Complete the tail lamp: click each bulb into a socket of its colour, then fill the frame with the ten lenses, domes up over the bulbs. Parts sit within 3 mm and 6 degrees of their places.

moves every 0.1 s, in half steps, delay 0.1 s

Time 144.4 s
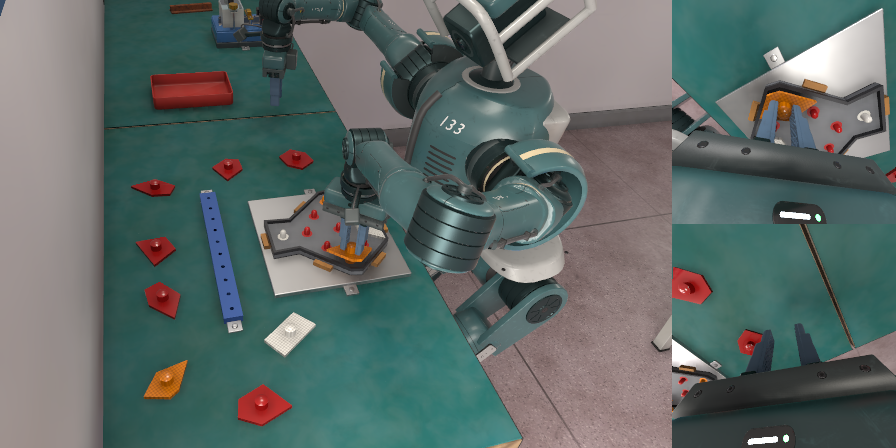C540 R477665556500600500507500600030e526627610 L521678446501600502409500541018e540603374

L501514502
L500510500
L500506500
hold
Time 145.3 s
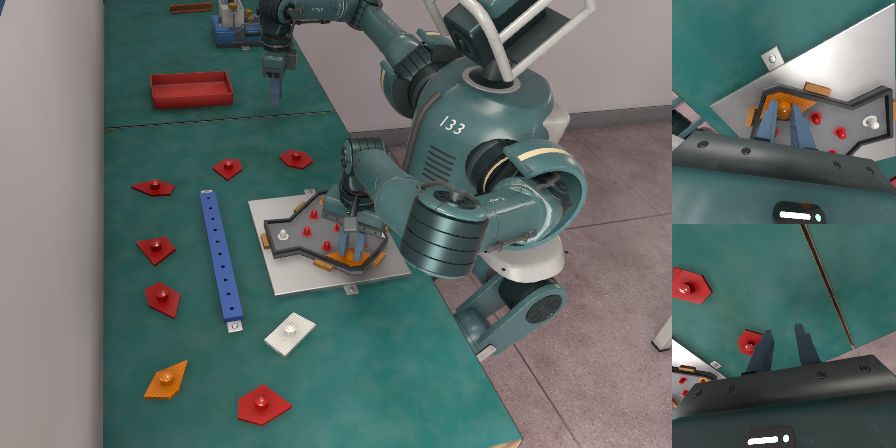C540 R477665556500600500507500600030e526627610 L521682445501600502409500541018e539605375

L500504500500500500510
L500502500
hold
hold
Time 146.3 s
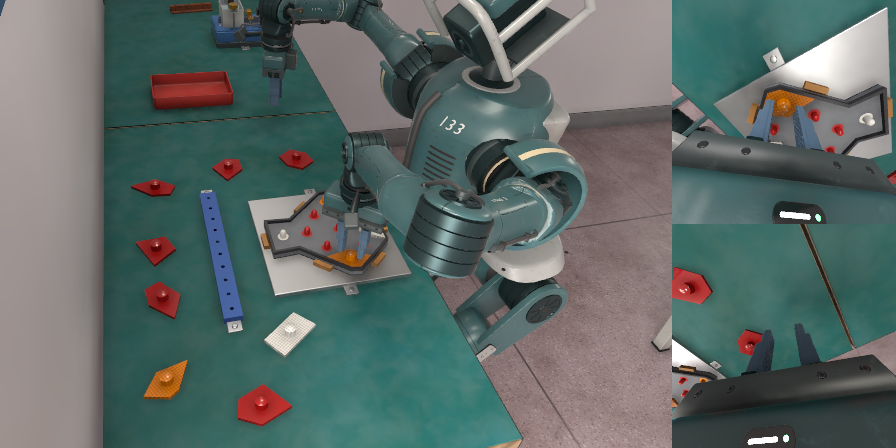C540 R477665556500600500507500600030e526627610 L521676444500600502409500541028e542603372

L455476423
L450490417498500501500
L447498414e538516472
L447500414e534514476
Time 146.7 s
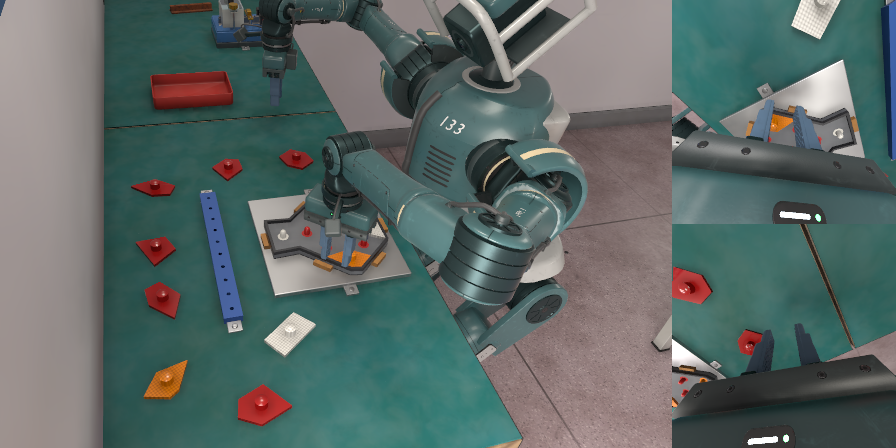C540 R477665556500600500507500600030e526627610 L511672428500600502409500541028e552606364

L447504414498498501500
L449510415
L457524429
L466534447498500501500
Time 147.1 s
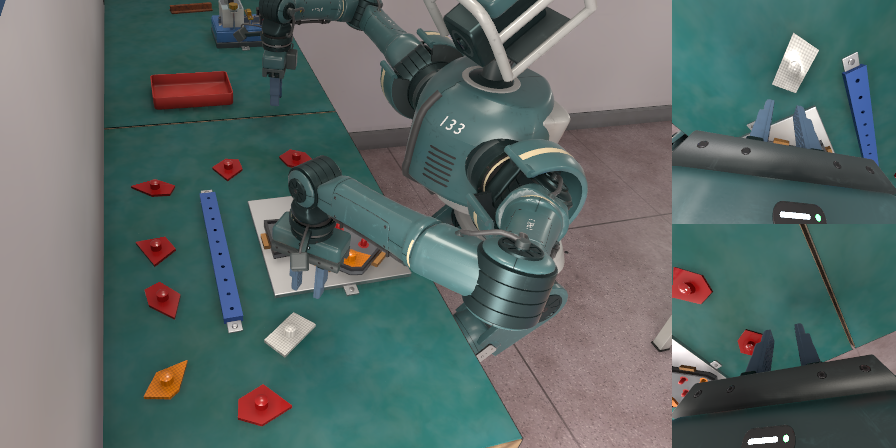C540 R477665556500600500507500600030e526627610 L499674410500600501408500540028e557611360

L482536471
L492528490498500501500
L497514499
L500504500
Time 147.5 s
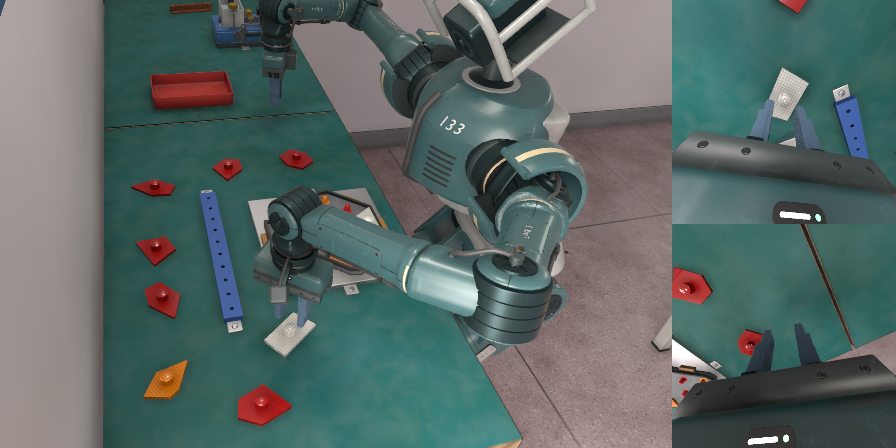C540 R477665556500600500507500600030e526627610 L496680404500600500408500540028e556613360

hold
hold
hold
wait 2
L500518500
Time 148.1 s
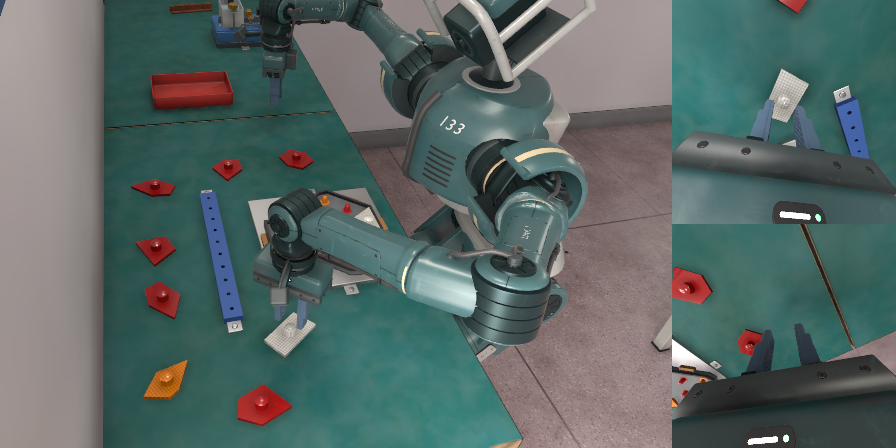C540 R477665556500600500507500600030e526627610 L496680404500600500408500540028e556614360

L500534500
L500534500
L500522500
L500512500
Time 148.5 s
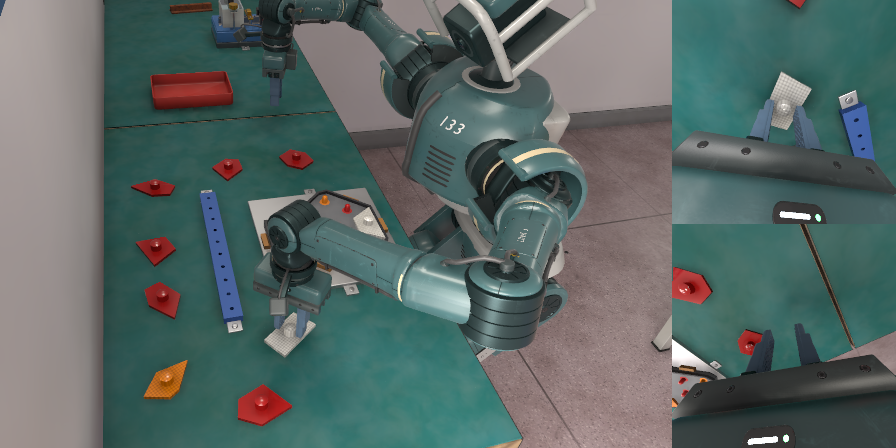C540 R477665556500600500507500600030e526627610 L496687404500600500408500540028e555616360

hold
hold
L500500500500500500472
hold
hold
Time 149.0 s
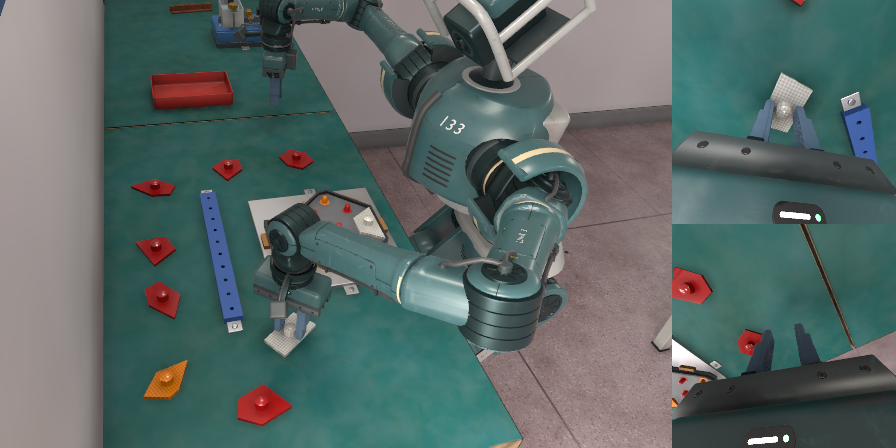C540 R477665556500600500507500600030e526627610 L496687404500600500408500540019e555616360

hold
hold
hold
L500476500
L499454503500504500500e504474505
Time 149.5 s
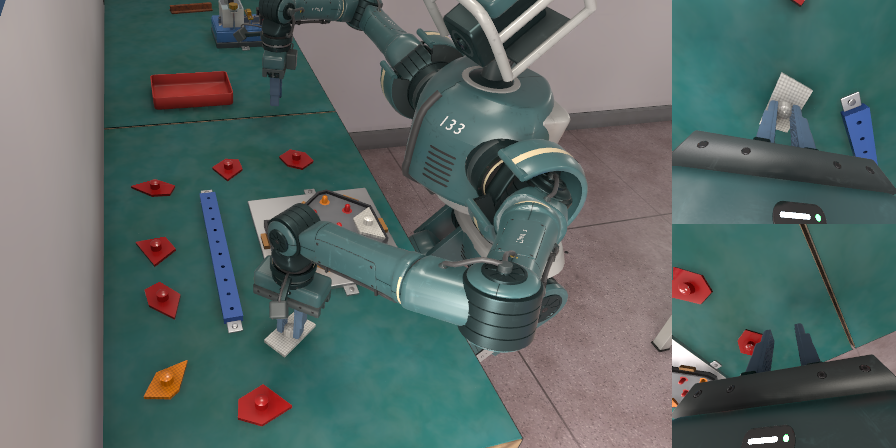C540 R477665556500600500507500600030e526627610 L496686404500600500408500540018e555616360

L498442512500528500500e502474506
L496444523500554500500e493480509
L495456543500568500500e477482518
L493472559499572498500e464486523
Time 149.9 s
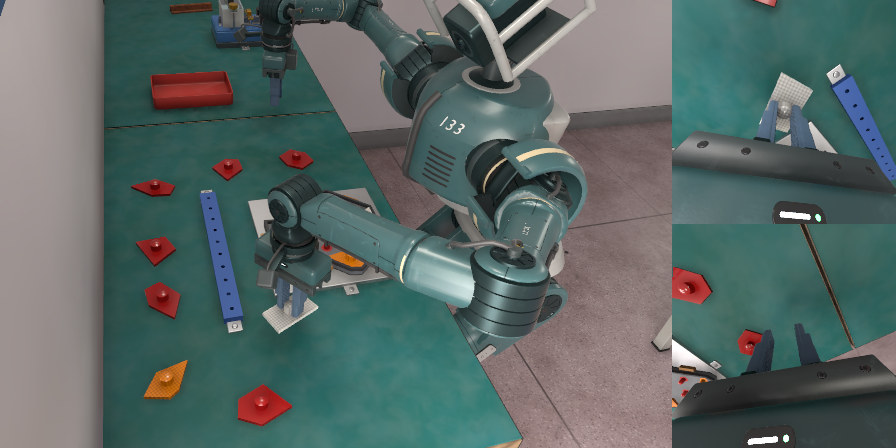C540 R477665556500600500507500600030e526627610 L495674409500600500427500568018e553611362

L492486568499576498500e455488528
L492494572500576500500
L492498572500576500500
L490500573500576500500
